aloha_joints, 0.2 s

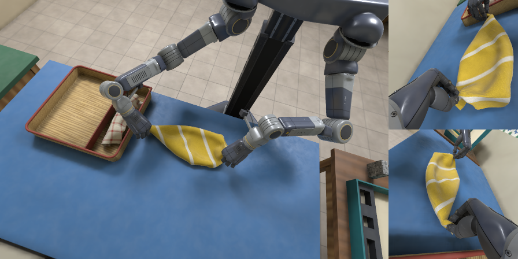R joints 54 60 -44 44 74 -97 -92, 517 -430 46, 0 0 -100, 34 94 0, 0, tips 16 37 125, 21 51 126, 5 46 125, -13 47 122, -27 49 109. L joints 16 57 -75 86 42 -66 22, 512 -55 68, -1 0 -100, -75 66 1, 0, tips 14 -36 124, 21 -48 125, 5 -47 125, -13 -47 122, -28 -49 109. Torso joints 541. Base. Camera 815 -169 817, -45 -7 -89, -32 94 9
[0.286, 0.996, -1.315, 1.500, 0.738, -1.146, 0.391, 0.00, 0.014, -0.036, 0.124, 0.021, -0.048, 0.125, 0.005, -0.047, 0.125, -0.013, -0.047, 0.122, -0.028, -0.049, 0.109, 0.949, 1.043, -0.767, 0.769, 1.292, -1.685, -1.610, 0.00, 0.016, 0.037, 0.125, 0.021, 0.051, 0.126, 0.005, 0.046, 0.125, -0.013, 0.047, 0.122, -0.027, 0.049, 0.109, 0.541, 0.000, 0.000, 0.000]

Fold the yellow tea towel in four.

[0.311, 1.020, -1.319, 1.544, 0.764, -1.165, 0.398, 0.00, 0.016, -0.048, 0.120, 0.020, -0.039, 0.121, 0.005, -0.044, 0.123, -0.013, -0.047, 0.122, -0.028, -0.049, 0.109, 0.966, 1.041, -0.761, 0.836, 1.294, -1.716, -1.561, 0.00, 0.017, 0.056, 0.119, 0.020, 0.040, 0.122, 0.004, 0.043, 0.123, -0.013, 0.047, 0.122, -0.027, 0.049, 0.109, 0.541, 0.000, 0.000, 0.000]
